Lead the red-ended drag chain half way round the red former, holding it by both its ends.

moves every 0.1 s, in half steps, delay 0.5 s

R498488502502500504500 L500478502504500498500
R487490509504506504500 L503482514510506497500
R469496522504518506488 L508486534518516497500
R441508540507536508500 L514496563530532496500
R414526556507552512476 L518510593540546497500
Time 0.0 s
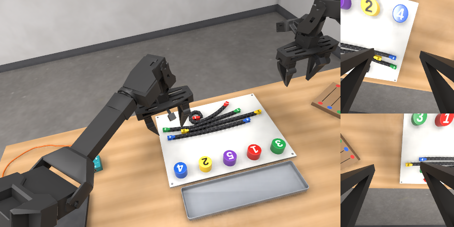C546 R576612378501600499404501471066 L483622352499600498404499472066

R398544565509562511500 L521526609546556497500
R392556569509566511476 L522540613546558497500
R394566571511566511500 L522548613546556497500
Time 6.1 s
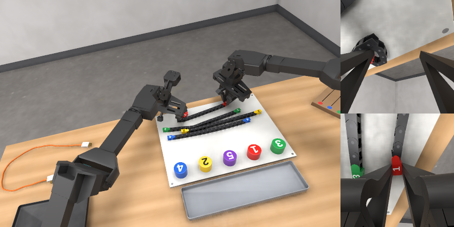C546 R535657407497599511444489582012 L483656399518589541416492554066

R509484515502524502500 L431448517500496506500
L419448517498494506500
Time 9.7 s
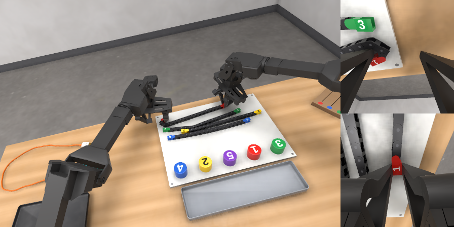C546 R533657404498599511461489591012 L467656391502598520401499516066

L539418507529588512500
L542428505527584510495
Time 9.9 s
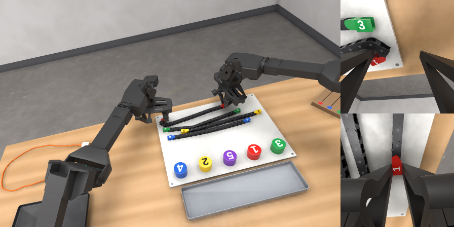C546 R533657404498599512463489592012 L467656391503598521402498520066

L540436505525576508500
L534440506522564507495
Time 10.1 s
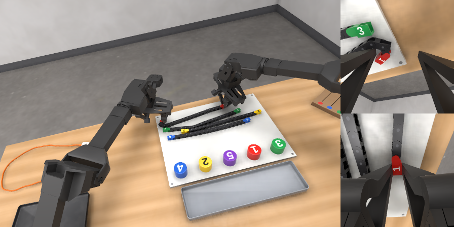C546 R532657403499599511463489592012 L467654391503597523408494538061

L527444508522552505500
L518444507518534501495
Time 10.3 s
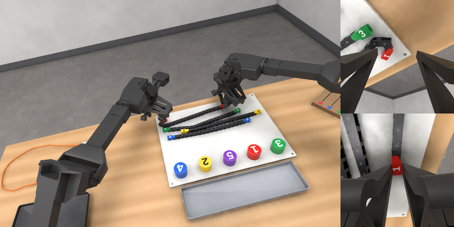C546 R532657403499599511463489592012 L469651391505596527421487560056

L514444507
L511444507512506497495
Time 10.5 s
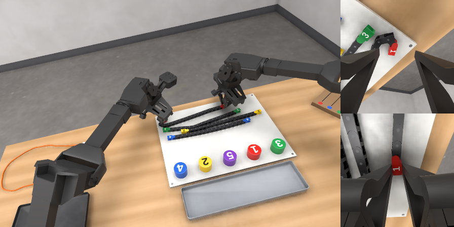C546 R532657403499599511463489592012 L472650391508595530439481577051

hold
L509444507510502495495
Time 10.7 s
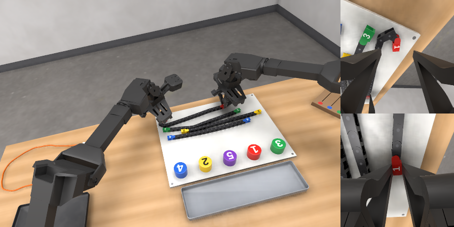C546 R532657403499599511463489592012 L474649391511594531454477586046

hold
L507444508510500495495
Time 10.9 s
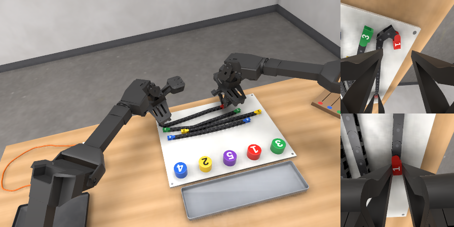C546 R532657403499599511463489592012 L475649391512594532463474589041

hold
L505444508510500495495
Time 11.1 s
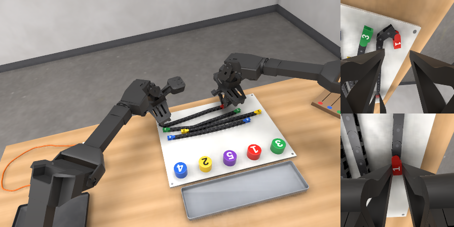C546 R532657403499599511463489592012 L475649391513594532464474590036

hold
hold
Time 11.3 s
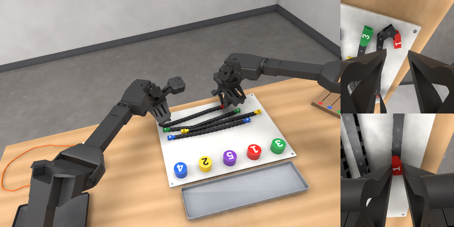C546 R532657403499599511463489592012 L475649391513594532465474590031

L503466510508494497500
L501486514504486500500
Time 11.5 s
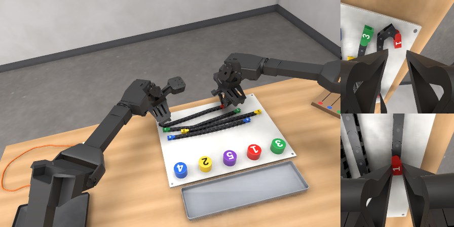C546 R532657403499599511463489592012 L475649391513594532465474590026

L501498516502478500500
L503510516500476500500
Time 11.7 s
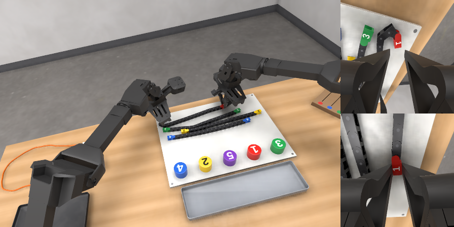C546 R532657403499599511463489592012 L475649391513594532464474590021

L505512514500482500500
L507506516504490500500
L507498516
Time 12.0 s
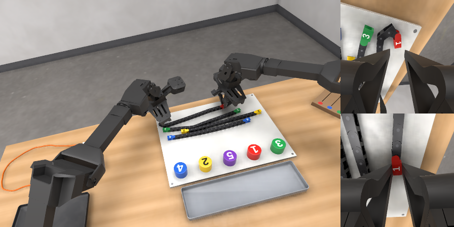C546 R532657403499599511463489592012 L475649391512594533463474589021

L507494514506500498497
L509488511506500498500
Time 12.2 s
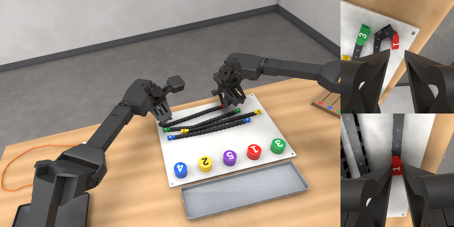C546 R532657403499599511463489592012 L475651392510594533457474587021

L507484510506500498495
L507484508
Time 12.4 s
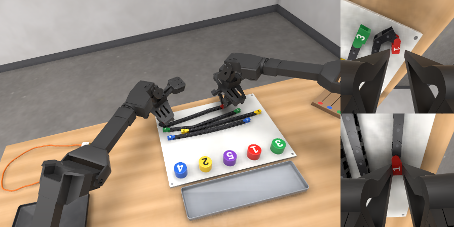C546 R532657403499599511463489592012 L475653393508594532452475584021

L507482508506500498496
hold
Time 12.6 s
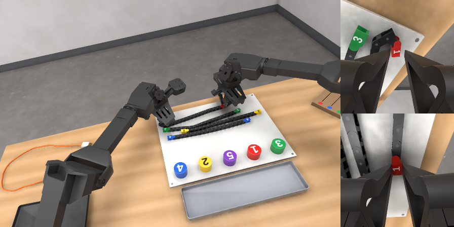C546 R532657403499599511463489592012 L475655393507595532452475584020

L506484506504500498497
L506484504504500498497
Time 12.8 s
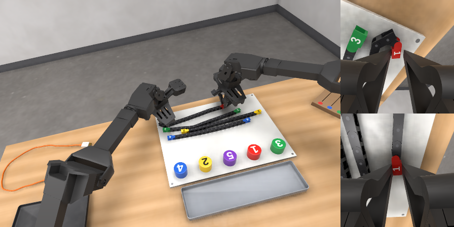C546 R532657403499599511463489592012 L475656393507594532452475584014

L504484504504500498497
L504484504504500498497
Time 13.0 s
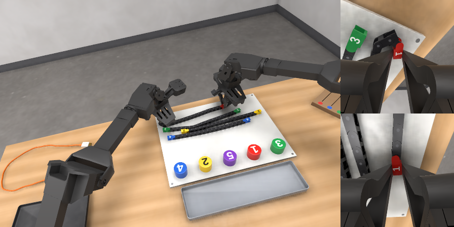C546 R532657403499599511463489592012 L475656393507594532452475584013

L504484504504500500497
L504484504504500500497
L504484504504500500497
L504484504502500498497
L504484504502500498497
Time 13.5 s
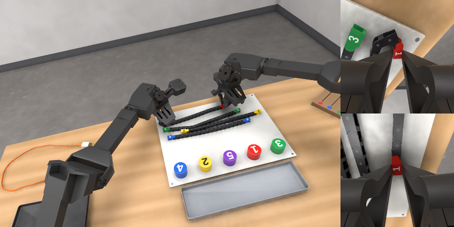C546 R532657404499599511463489592012 L475656394507594533452474584012

L504484504502500498497
L504484504504498498505
L502482506504486496500
L498480506502468494500
L494478504501448490500
L490476505499432484500
L488476505497424478500
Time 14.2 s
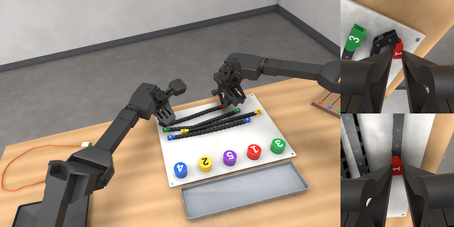C546 R532657404499599511463489592012 L475656394507594533452474584012

L486474503494420472500
R498478506 L484464505494420468500
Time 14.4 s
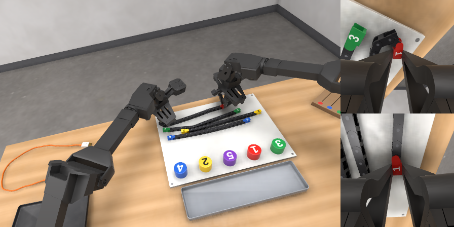C546 R532657404499599511463489592012 L475656394507594533448475582012

R501476508 L480454507495420462500
R503466510504502504500 L480454507499422462500
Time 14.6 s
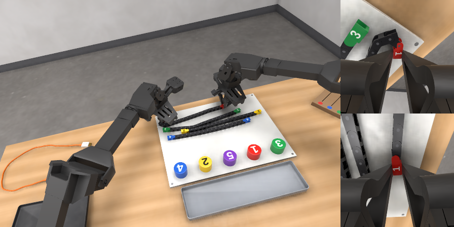C546 R532657404499599511463489592012 L474656394504594533435477573012

R505458512506502506500 L482456507501422462500
R507456512 L488450505506420464500
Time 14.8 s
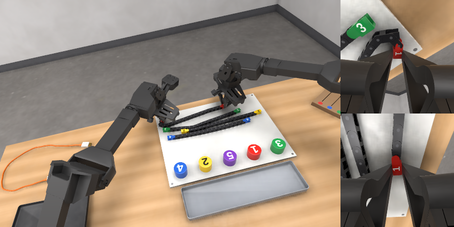C546 R532657404499599511463489592012 L473655393502595531419483557012

R507452514 L488450505508420465500
R507448514509502507500 L492446503512418469500
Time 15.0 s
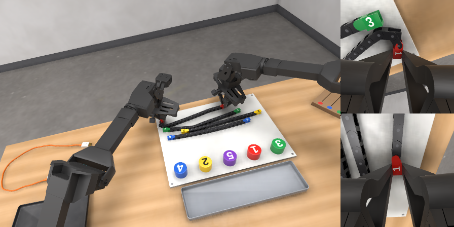C546 R532657404499599511463489592012 L472655393503596529407492537012

R509446513 L494442500516420475500
R509442513509502507500 L498438496521420479500
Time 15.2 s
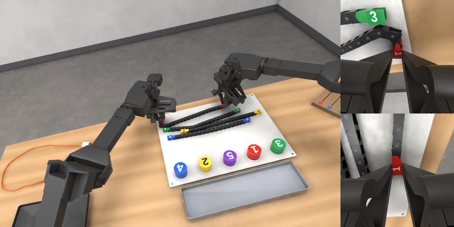C546 R533657404499599511464489592012 L471656393506596527401502515012

R509438513509504507500 L504432494523420482500
R511436513 L507428491521420485500
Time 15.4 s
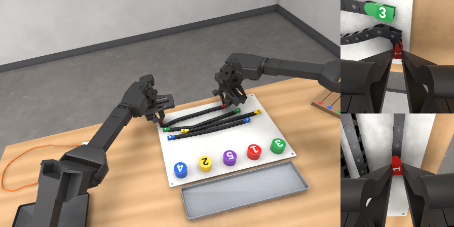C546 R534657404500599511464489593012 L470656392508596528401511492012

R513436513509504507500 L509428489519420489500
R511434509 L509436489518420493500
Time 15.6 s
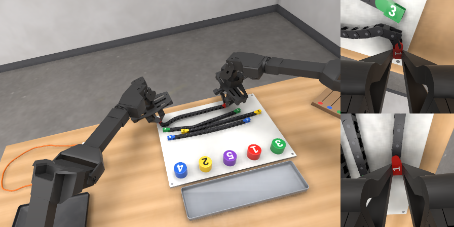C546 R535657404500599511464489593012 L469655392508595531407518468012

R509432507511502507500 L509446487516418495500
R506432506 L509444487514420497500
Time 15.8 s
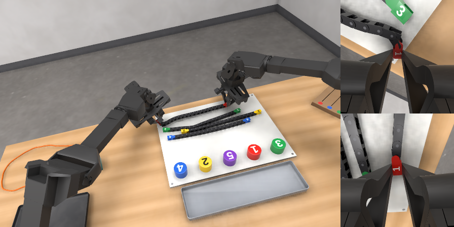C546 R536656404499599512464489593012 L468655391505594535418524448012

R506434506 L509446487514422497500
R504436504509502509500 L505458486510426499500
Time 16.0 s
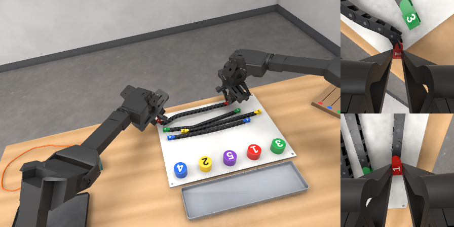C546 R537654405499599512465488593012 L468653390499592539434529430012

R504440504509500507500 L507460486508436499500
R506440500513490509500 L511448489510468499500
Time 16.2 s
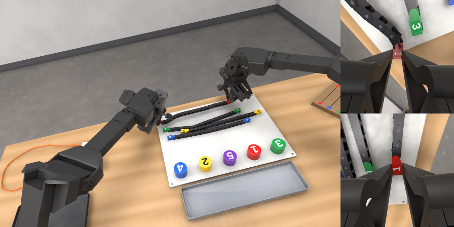C546 R538652405499599513466488593012 L469652388491591539453531417012

R510440495517476511500 L519436489516504499500
R519440485523458515500 L537436486520534499500
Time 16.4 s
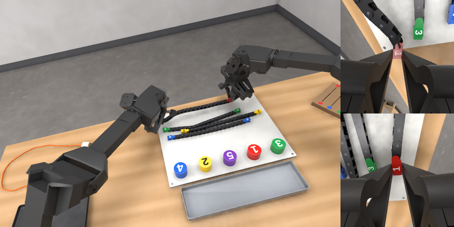C546 R539651405499599514466487593012 L470649386483590539474534410012

R528444472527446518500 L557428480526554496500
R540450461527440520500 L580430471526564494500
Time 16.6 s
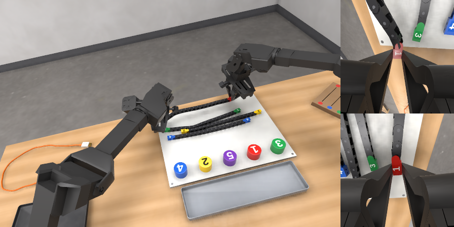C546 R539649404499599514466486593012 L470647385475590536494536407012

R547456451528438522500 L602440461526568492500
R550464445524438524500 L619450452523568490500
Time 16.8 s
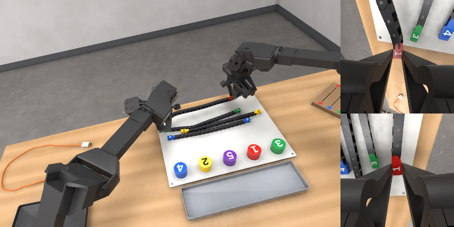C546 R540648404498599515464485592012 L471646383471589534503536407012

R548468441522438525500 L629452449523568486500
R544472439518438525500 L631454451521568487500
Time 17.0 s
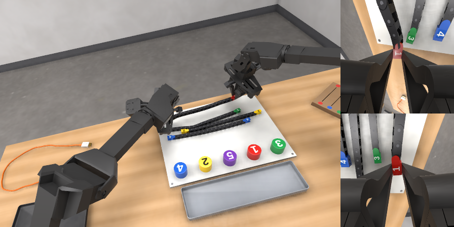C546 R542646402494598519453480586012 L473645382474588539493539408012

R536474439516438525500 L629456455519568485500
R526476442514438523500 L628466463517568485500
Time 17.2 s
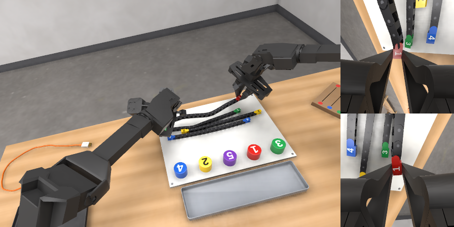C546 R545644399486596523439473575012 L478643380482586548478543413012

R512480445510440523500 L624474472515566485500
R497492450503440520500 L619476482513566485500
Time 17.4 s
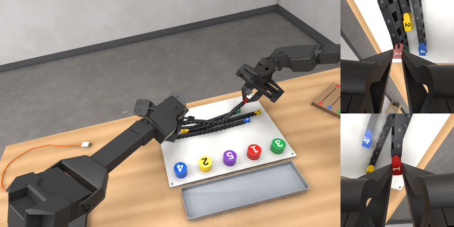C546 R550644394477594525428466560012 L487643376493584553462547420012

R483502453497440518500 L613482488509564487500
R472498464497444516500 L600484499507560487500
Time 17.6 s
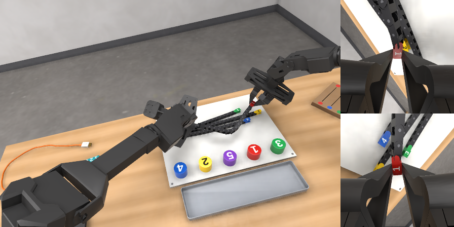C546 R553644389468592523419460544012 L498643371505582557449551431012

R462498470497448512500 L586482504503552488500
R459492481497456510500 L567480510503542488500
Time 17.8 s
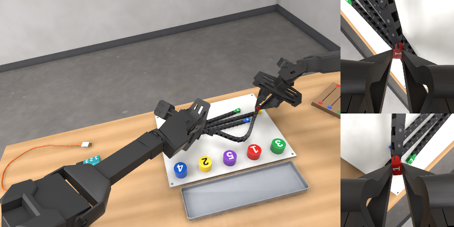C546 R556644384459589519414456526012 L507643368518580557437554444012

R457486489499466508500 L549478513501530490500
R468486494500478506500 L529476514501518492500
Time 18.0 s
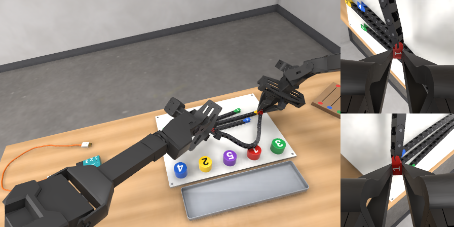C546 R556644380453587512413452509012 L516643366531579554429556458012

hold
hold
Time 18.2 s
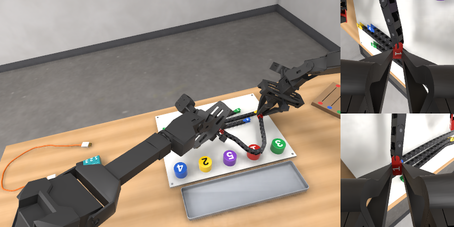C546 R554645376449586502414449495012 L524644365541578548423558473012

hold
R494498504 L500488506
